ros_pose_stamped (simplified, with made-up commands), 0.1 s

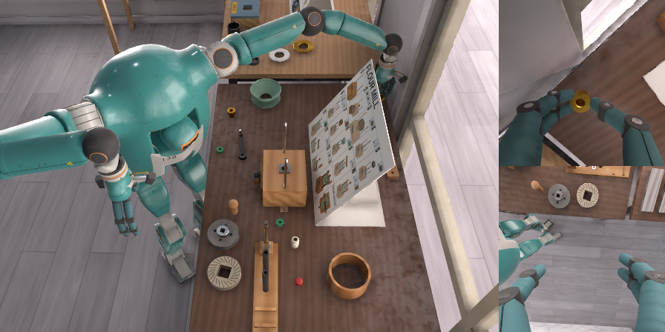R 383 -254 348, 1 2 -100, 84 -55 -1, 107, tips 0 -63 145, 12 62 147, -12 62 146. L 330 778 61, 3 4 -100, 8 -100 -3, 22, tips 0 19 144, 12 -19 146, -12 -20 146. Base. Camera 1019 -359 1221, -50 36 -79, 62 78 -3
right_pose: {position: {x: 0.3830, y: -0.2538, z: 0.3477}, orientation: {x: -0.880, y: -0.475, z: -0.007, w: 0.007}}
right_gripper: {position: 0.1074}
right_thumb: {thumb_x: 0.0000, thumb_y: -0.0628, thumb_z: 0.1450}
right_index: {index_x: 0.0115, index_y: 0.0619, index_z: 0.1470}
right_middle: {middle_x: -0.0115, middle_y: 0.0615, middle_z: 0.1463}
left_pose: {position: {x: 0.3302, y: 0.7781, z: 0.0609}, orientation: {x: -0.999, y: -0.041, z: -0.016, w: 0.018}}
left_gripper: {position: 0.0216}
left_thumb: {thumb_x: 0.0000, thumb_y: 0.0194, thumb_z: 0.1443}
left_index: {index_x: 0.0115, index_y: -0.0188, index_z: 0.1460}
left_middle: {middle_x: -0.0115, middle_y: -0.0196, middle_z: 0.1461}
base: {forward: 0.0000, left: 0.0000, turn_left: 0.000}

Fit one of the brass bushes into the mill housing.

right_pose: {position: {x: 0.3834, y: -0.2541, z: 0.3470}, orientation: {x: -0.880, y: -0.475, z: -0.007, w: 0.007}}
right_gripper: {position: 0.1075}
right_index: {index_x: 0.0115, index_y: 0.0622, index_z: 0.1469}
right_middle: {middle_x: -0.0115, middle_y: 0.0616, middle_z: 0.1462}
left_pose: {position: {x: 0.3280, y: 0.7725, z: 0.1001}, orientation: {x: -0.999, y: -0.040, z: -0.006, w: -0.001}}
left_gripper: {position: 0.0064}
left_thumb: {thumb_x: 0.0000, thumb_y: -0.0011, thumb_z: 0.1353}
left_index: {index_x: 0.0115, index_y: -0.0020, index_z: 0.1398}
left_middle: {middle_x: -0.0115, middle_y: -0.0032, middle_z: 0.1396}
base: {forward: 0.0001, left: 0.0000, turn_left: 0.000}
